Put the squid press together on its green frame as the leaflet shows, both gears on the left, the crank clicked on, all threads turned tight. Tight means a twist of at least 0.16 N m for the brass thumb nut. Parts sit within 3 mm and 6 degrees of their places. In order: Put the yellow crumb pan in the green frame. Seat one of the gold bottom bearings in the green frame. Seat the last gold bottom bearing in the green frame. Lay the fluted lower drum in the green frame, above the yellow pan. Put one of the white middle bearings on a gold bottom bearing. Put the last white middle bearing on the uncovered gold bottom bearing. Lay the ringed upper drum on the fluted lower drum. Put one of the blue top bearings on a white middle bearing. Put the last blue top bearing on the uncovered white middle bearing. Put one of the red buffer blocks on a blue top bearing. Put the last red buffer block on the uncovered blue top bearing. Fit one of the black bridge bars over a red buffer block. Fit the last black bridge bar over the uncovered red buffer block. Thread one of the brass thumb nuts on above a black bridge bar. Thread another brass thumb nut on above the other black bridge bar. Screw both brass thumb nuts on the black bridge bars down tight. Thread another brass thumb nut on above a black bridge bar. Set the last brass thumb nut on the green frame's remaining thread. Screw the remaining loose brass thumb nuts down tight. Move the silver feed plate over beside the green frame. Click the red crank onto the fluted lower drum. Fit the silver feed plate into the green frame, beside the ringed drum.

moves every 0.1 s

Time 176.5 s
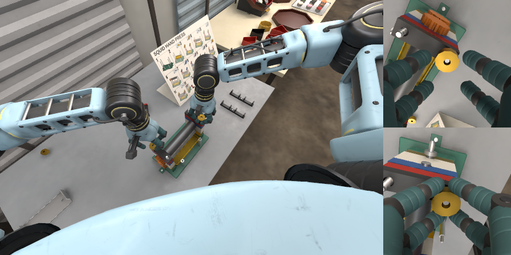C562 R510622327500600500592500460003t519490631i519509631m481509631r481490630e581540315 L466614297500600500401500513029t518523631i519477631m481478631r481523631e394562274

hold
L500501499
L500508498
L500516498i500501500m500501500r500499500
L500521498t500497499i500506498m500506498r500494498
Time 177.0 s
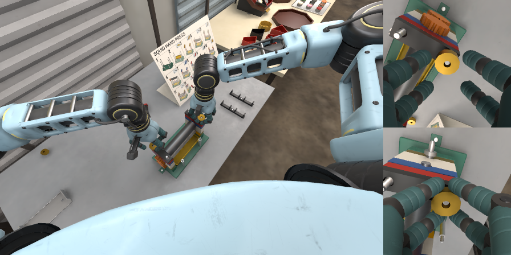C562 R510622327500600500592500460003t519490631i519509631m481509631r481490630e581540315 L466616298500600500401500513029t518523631i519477631m481478631r481523631e394563274

L500521498t500501500i500501500m500501500r500499500
L500515498t500497500i500505499m500505499r500495499
Lt500501501i500499501m500498501r500502501
Lt500497499i500504499m500504499r500496499
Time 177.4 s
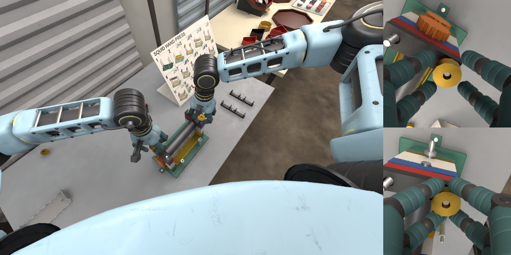C562 R510622327500600500592500460003t519490631i519509631m481509631r481490630e581540315 L466622297500600500401500513024t518521631i519481630m481481630r481519630e394566273

Lt500496501i500503501m500503501r500497501
Lt500495500i500502500m500502500r500497500
Lt500497499i500505499m500505499r500495499
Lt500496500i500504500m500504500r500496500
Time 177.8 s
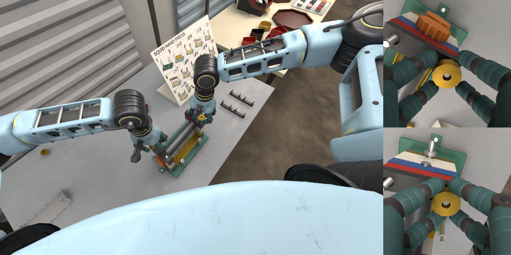C562 R510622327500600500592500460003t519490631i519509631m481509631r481490630e581540315 L466622297500600500401500513017t518517631i519483631m481483631r481517631e394566273

Lt500496500
Lt500497501i500503501m500503501r500497501
Lt500496501i500503501m500503501r500497501
Lt500498499i500503499m500503499r500497499
Lt500494498i500508497m500508497r500492497
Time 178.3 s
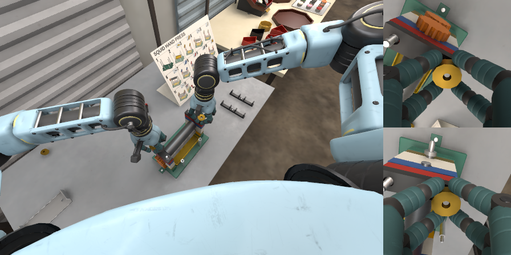C562 R510622327500600500592500460003t519490631i519509631m481509631r481490630e581540315 L466622297500600500401500513006t518511630i519488631m481490630r481511630e394566273

Lt500493496i500511495m500511495r500489495
Lt500495498i500508497m500507497r500492497
Li500508497
Lm500506498
hold
Li500508497
hold
Li500509496m500507497r500493497
Lt500496498
hold
L499499498t500495498
Li500510496m500508497r500492497
hold
Li500511495m500509496r500491496
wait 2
R500499498500519500500e500498500 L499499498500518500500
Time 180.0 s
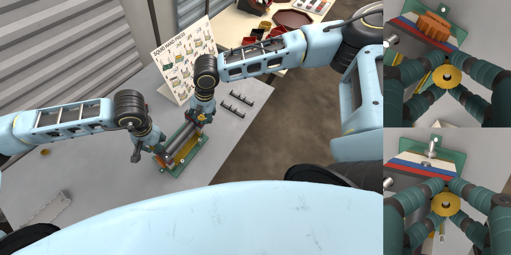C562 R510622327500600500591500459003t519490631i519509631m481509631r481490630e580540315 L466622297500600500401500514003t519509629i519490630m481492630r481508630e394566273

R500499498500538500500 L499499498500537500500
R500499498500556500500 L499499498500556500500
R499500498500566500500e498499500 L499498498500566500500t499496499i500508497m500508496e500488503
R499500498500571500500 L499498498501572500500
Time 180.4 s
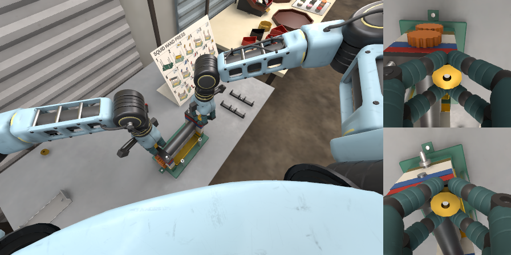C562 R510622327500600500551500414003t519490631i519509631m481509631r481491630e581540315 L466622297500600500426500568000t519507629i519493629m481493629r481507629e394564273

R499499498500573500500 L499498498501574500500t500496498i500509496m500509496r500491496
R499499498500574500500e499498500 L499499498501575500500t500495498
R499499498500574500500 L499499498500575501500
R499500499500575500500 L499499498500575501500
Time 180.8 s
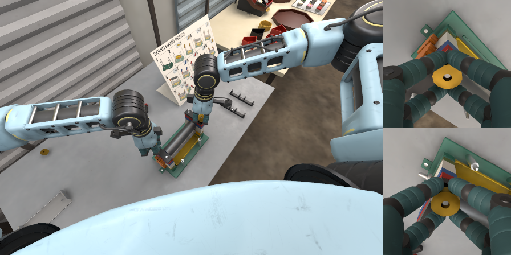C562 R510622327499600500472500404003t519489631i519509631m481509631r481491630e580539315 L466622297500600500500500600000t519507629i519493629m481494629r481507629e394561274

R500500499500575500500e497500501 L499498498500575501500
R500500499500575500500 L499498499500574500500
R500499499500574500500e499498500 L499499499501574500500t499496499i500507497m500507497r500492497
R500499499500574500500 L499499499501575500500t499497499m500506498r500493498e500489502
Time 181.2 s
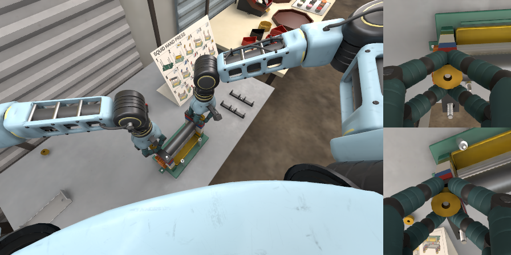C562 R510622327499600500410500457003t519490631i519509631m481510631r481491630e580539315 L466622297500600500574500567000t519507630i519493629m481494629r481507629e394558275

R500499499500574500500 L499499499501575500500i500506498
R500500499499575500500 L499499499500575500500t499498499i500505498m500504498r500495498
R500500498500575500500e500498500 L500499499500575500500t499499500i500503499m500502499r500496499
R500500498500575500500 L500499499500575500500t499500500i500502499m500500499r500498499
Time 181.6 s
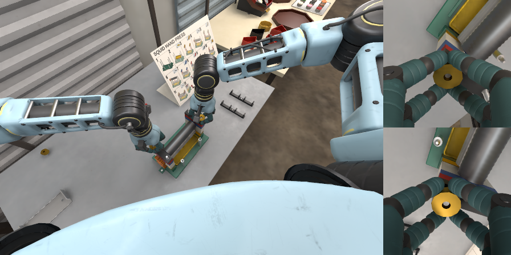C562 R510622327500600500404500528003t519490631i519509631m481510631r481491630e580539315 L466622297500600500600500500000t519507630i519493629m481494630r481507630e394555275

R500499498500574500500 L500499498500575500500i500501500m500499500r500499500
R500499499500574500500e500498500 L500499498500574500500t500501500i500500501
R500499499500574501500 L500499498500574500500m500499500r500499500
R500499498501575500500 L499499498501574500500r500500501e501492501
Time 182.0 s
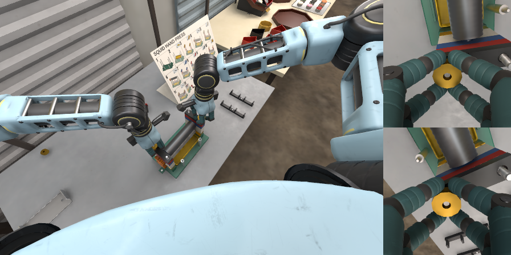C562 R510622327500600500466500594003t519490631i519509631m481510631r481492630e580538315 L466622297500600500559500419001t519508630i519491631m481492630r481508630e394553276

R500499498501575500500 L499500498500575500500i500501500m500499501
R500499498500575500500e499497500 L499500498500575500500t499501501i500501500
R501500498500574500500 L500500498500575500500
R501500498500574500500 L500500499500574500500i500501499r500500499
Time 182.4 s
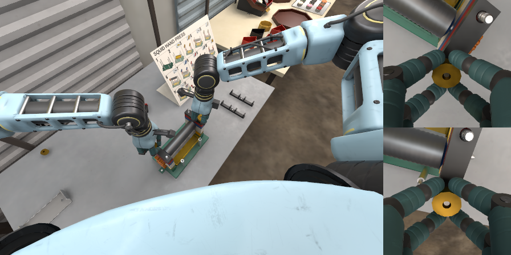C562 R510622327500600500547500588003t519490631i519509631m481510631r481491630e579537315 L466622297500600500479500402003t519509631i519490631m481492631r481508631e394551276

R501500498501574500500r500499501e500498500 L499500499500573500500i500501499m500499500e502492502
R501500498501570500500t500499500i500502500m500501500r500497501 L500500499500570500500t500502500i500499499m500497500r500502499
R500499498500560500500t500495500i500505500m500505500r500494501 L500500499500559500500t500505500i500496500m500494500r500506500
R500499498500525500500t500493500i500508500m500507500r500492501 L500500499500525500500t500507500i500494500m500492501r500508501
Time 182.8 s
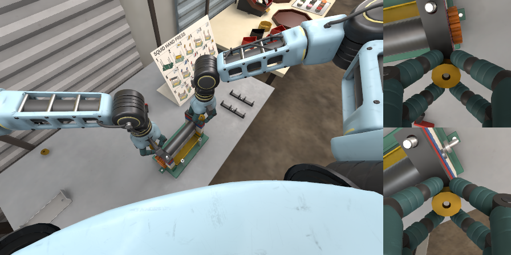C562 R510622327500600500594500534007t519487631i519511631m481512631r481488631e580537315 L466622297501600500419500441008t519512631i519488631m481489630r481511630e395549277

R499499498500486500500i500508500r500493500e500498500 L500500499500486500500t500507500i500494500m500492501
R500499498500454500500i500506500 L500499498500454500500m500494500
R500499499500436500500i500503500r500498500 L500499498500436500500t500502500i500498500m500497500r500502500
R500499499500428500500i500501500e501501500 L500499499500428500500m500499500
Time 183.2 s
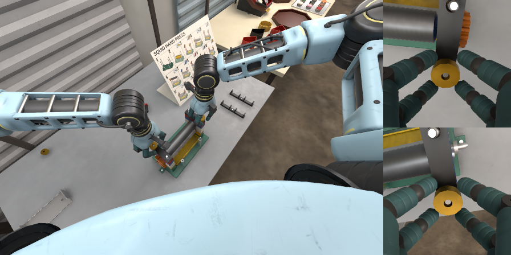C562 R510622327500600500568500573019t519483631i519518631m481517631r481483631e579537315 L466622297500600500455500411018t519517631i519483631m481482631r481516631e395550277

R500500499500426500500i500499500 L500500499500426500500
R500500499500425500500i500499500 L500500499500425500500e501504500
R500500499500424500500 L500500499500424500500m500501500
R500499499500424500500e498502501 L500500499500424500500
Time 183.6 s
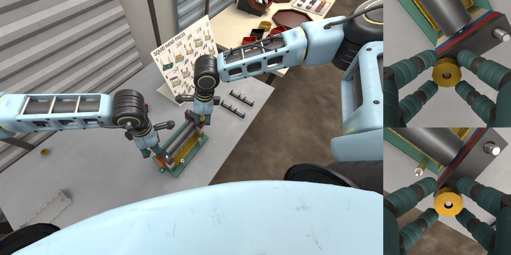C562 R510622327500600500491500600018t519483631i519517631m481517631r481483631e580538315 L466622297500600500537500407018t519517631i519483631m481483631r481517631e394552276

R500499499500424500500 L500500499500424500500
R500499499500424500500e500499500 L500499499500424500500
R500500499500424500500 L501500499500424500500
R500500499500424500500 L501500499500424500500
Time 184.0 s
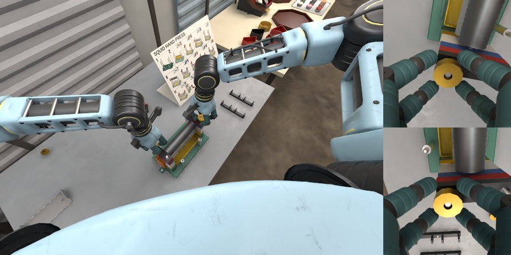C562 R510622327500600500419499559018t519483631i519517631m481517631r481483631e580538315 L466622297500600500594500467018t519517631i519483631m481483631r481517631e394554276

R500499499500424500500e500501500 L500500499500424500500
R501499499500424499500 L500499499500424500500
R501500499500424499500 L500499498500424500500e501506499
R500500499500424500500 L500499498500424500500
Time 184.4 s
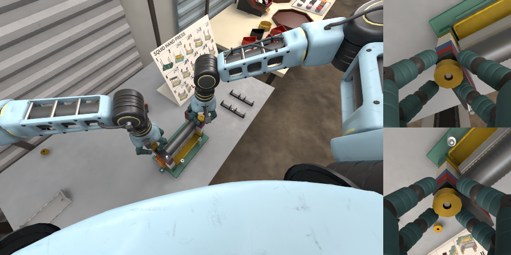C562 R510622327500600500403500477018t519483631i519517631m481517631r481483631e580538315 L466622297500600500587500549018t519517631i519483631m481483631r481517631e394557275

R500500499500424500500e498501501 L501500499500424500500
R500500499500424500500 L501500499500424500500
R500499499501424500500 L500500499500424500500
R500499499501424500500e500500500 L500500499500424500500
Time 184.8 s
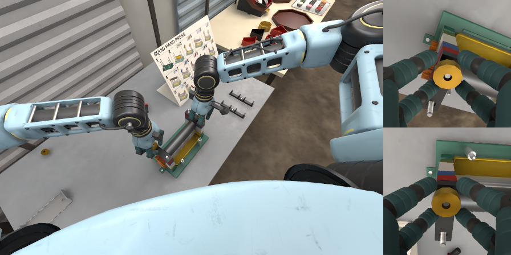C562 R510623327500600500444500417018t519483631i519517631m481517631r481483631e580540315 L466622297500600500530500595018t519517631i519483631m481483631r481517631e394560274

R500499499500424500500 L500500498500424500500
R500499499500424500500 L500499499500424500500e500506499
R500500499500424500500t500506500i500496500m500496500r500505500 L500500499500424500500t500496500i500505500m500505500r500495500
R500500499501424500500e500498500 L500500499500424500500
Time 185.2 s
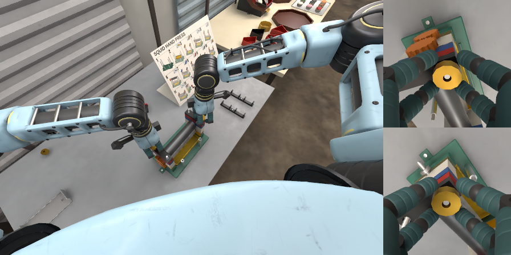C562 R510622327500600500536500407014t519485631i519516631m481515631r481484631e581540315 L466622297500600501439500579015t519516631i519485631m481485631r481515631e394562274

R500499499501425500500t500506500i500496500m500496500r500505500 L501500499500425499500t500496500i500505500m500505500r500495500
R500499499501429500500i500496500m500496500r500504500 L500500499499429499500t500496500i500504500m500500499r500496500
R500499498500437500500t500504498i500495498m500495498r500505498 L500499499500437499500t500498499i500504498m500504498r500495498
R500500498500456500500t500506497i500491497m500491497r500509496 L499500498500456500500t500495498i500508496m500509496r500491496
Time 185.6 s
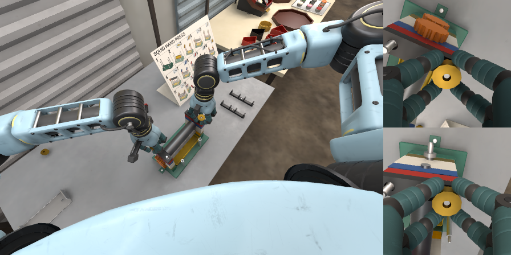C562 R510622327500600500590500457005t519490631i519512631m481510630r481489631e580540315 L466622297500600500401500515006t519512630i519490630m481487630r481510631e394565273

Rt499500500i500498500m500499500r500501500 L500499499500476500500t500494497i500511495m500513495r500489495
R500499498500490500500i500500501m500502501 Lt500494498i500511496m500512496r500490496
R500499498t499502499i500497499m500498499r500503499 L500499498r500491496
Rt500505498i500493497m500494498r500508497 L499499498500499500500t500499500i500505499m500505499r500495498
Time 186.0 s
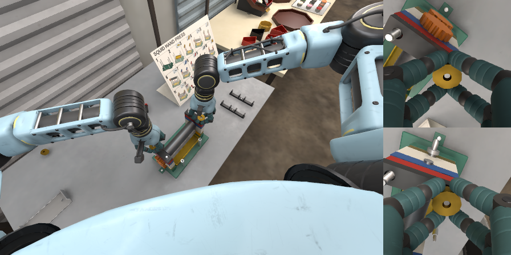C562 R510622327500600500596500471002t519491630i519510630m481509630r481491630e581540315 L466622297500600500400500501000t519508629i519493629m481493629r481507629e394566272

Lt500498500i500505498
Ri500493497 Lr500494498
R500499498500510500500t500502499i500496499m500497499r500504499e499496500 L499499498500510500500t500496499i500508497m500508497r500492497
R500499498500528500500i500498499m500498499r500502499 L499500498500529500500t500496498i500509496m500510496r500491496
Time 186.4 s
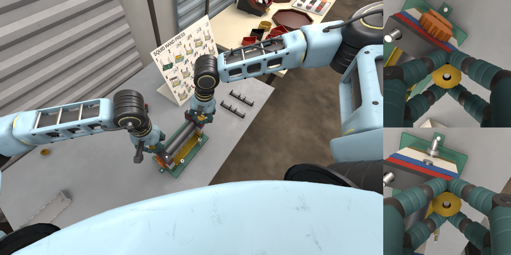C562 R510622327500600500594500465000t519492630i519508630m481507630r481493630e580540315 L466622297500600500400500506000t519507629i519493630m481493630r481507630e394566272

R500499498500547500500t499501500m500499500 L500500498500548500500m500509496r500491496
R500499498500562500500 L500500498500562500500t500498499i500507497m500506497r500494497e499490503
R500499498500570500500i500499500 L499500498501571500500t499499500i500505498m500504498r500495498
R500499498500574500500t500501500m500499500r500501500e499498500 L499499498501575500500
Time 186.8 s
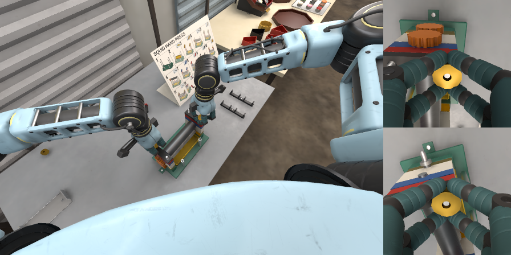C562 R510622327499600500552500414000t519491631i519508630m481508630r481492630e581540315 L466622297501600500426500568000t519507629i519493630m481493630r481508630e394564273

R500499499500576500500i500501500m500500499 L499499498501576501500
R500499499500576499500t500501500i500501500m500501500r500500501 L499500498500576501500i500504498r500495498
R500500499500576499500t499500500e498499501 L499500499500576501500t500499500i500503499m500503499r500496499
R500500498500576500500 L499500499500576500500t500500501i500502499m500502499r500497499
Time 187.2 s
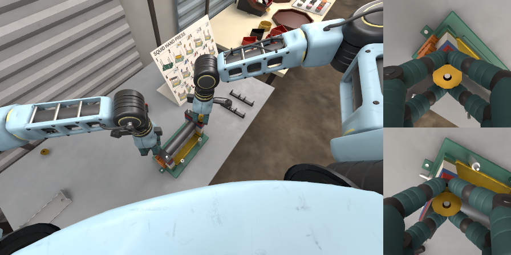C562 R510622327500600500470500405001t519491631i519509630m481509630r481493631e580539315 L466622297500600500502500600000t519508630i519493630m481493630r481508630e394561274

R500500498500576500500i500501501r500499500e497498501 L499500498500576500500m500501500r500498499
R500500498500576500500 L499500499501576500500t500501500i500501499r500499499
R500500498500576500500m500501501 L499500499501576500500i500501500m500500501r500499500
R500500498500576500500e499499500 L500500499501576500500i500499500m500499500r500499500
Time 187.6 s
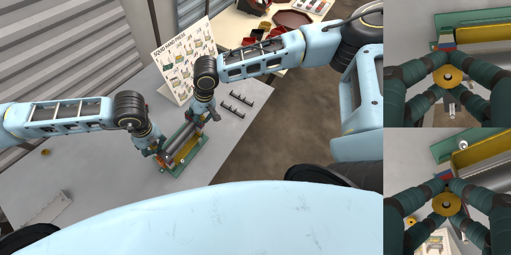C562 R510623327500600501408500460003t518491631i519509631m481509630r481492630e580539315 L466623297500600500577500564000t519508630i519492630m481493630r481509630e394559275

R501500498500576500500 L500500499500576500500r500499500e501491503
R501500498500576500500 L500500499500576500500t500501501r500499500
R501500498500576500500 L500500499500576500500t499500500i500501500r500498499
R500500498500576501500e500499500 L500500498501576500500t500498500i500504499m500502500r500495499
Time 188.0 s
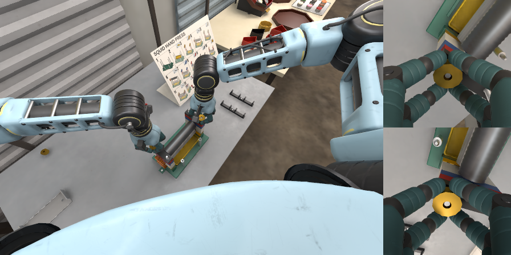C562 R510622327500600501406500533003t518491631i519510631m481510631r481492630e580538315 L466622297500600500600500495001t519509630i519492630m481493629r481509631e394555275

R500500498500576501500 L500500498501576500500i500503499r500496498
R500500498500576501500 L500500498501576500500t500499500i500502500m500501500r500497499
R500499498500576500500e498499500 L499500498500576500500t499500500i500501500r500499499e502490501
R500500498500576500500 L499500498500576500500t499501500i500501500m500499500r500499500
